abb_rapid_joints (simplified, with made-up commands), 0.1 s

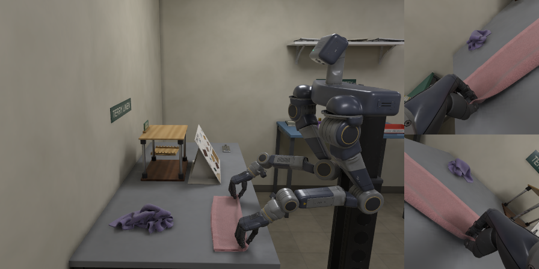R joints 69 -35 -33 112 20 -50 -58, 382 -206 827, 17 0 -99, 98 6 17, 3, tips 16 31 124, 21 50 125, 4 50 125, -13 52 122, -29 53 110. L joints 15 -25 -9 112 7 -42 -16, 384 190 827, 16 0 -99, -98 7 -16, 3, tips 16 -36 124, 21 -54 126, 4 -54 126, -13 -53 123, -29 -55 111. Torso joints 650. Base. Camera 532 1223 1508, 1 -97 -24, -100 -1 0
T_ROB_R: MoveAbsJ [68.7,-35.2,-33.3,112.0,20.0,-50.1,-58.5], v10, fine, tool0;
T_ROB_R: g_MoveTo 3.4;
T_ROB_R: Set_thumb [16.3,31.4,123.7];
T_ROB_R: Set_index [20.8,49.7,125.4];
T_ROB_R: Set_middle [4.1,49.8,125.2];
T_ROB_R: Set_ring [-13.1,51.8,122.3];
T_ROB_R: Set_little [-28.9,53.4,109.9];
T_ROB_L: MoveAbsJ [15.0,-24.9,-9.0,112.1,7.0,-41.9,-16.0], v10, fine, tool0;
T_ROB_L: g_MoveTo 3.4;
T_ROB_L: Set_thumb [15.7,-35.7,124.4];
T_ROB_L: Set_index [20.7,-53.9,126.4];
T_ROB_L: Set_middle [3.9,-54.3,126.2];
T_ROB_L: Set_ring [-13.2,-53.3,122.9];
T_ROB_L: Set_little [-29.1,-54.6,110.9];
Set_torso [650.0];
Set_base [0.0,0.0,0.0];

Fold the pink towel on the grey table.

T_ROB_R: MoveAbsJ [68.6,-35.1,-33.1,112.0,20.2,-50.1,-58.6], v10, fine, tool0;
T_ROB_R: g_MoveTo 42.1;
T_ROB_R: Set_thumb [15.3,16.4,123.7];
T_ROB_R: Set_index [20.8,77.7,125.4];
T_ROB_R: Set_middle [4.1,72.8,125.2];
T_ROB_R: Set_ring [-14.1,77.8,122.3];
T_ROB_R: Set_little [-27.9,78.4,109.9];
T_ROB_L: g_MoveTo 53.2;
T_ROB_L: Set_thumb [14.7,-10.7,124.4];
T_ROB_L: Set_index [20.6,-82.9,125.4];
T_ROB_L: Set_middle [3.9,-82.3,126.2];
T_ROB_L: Set_ring [-14.2,-84.3,122.9];
T_ROB_L: Set_little [-28.1,-83.7,109.9];
Set_base [0.1,-0.1,0.0];
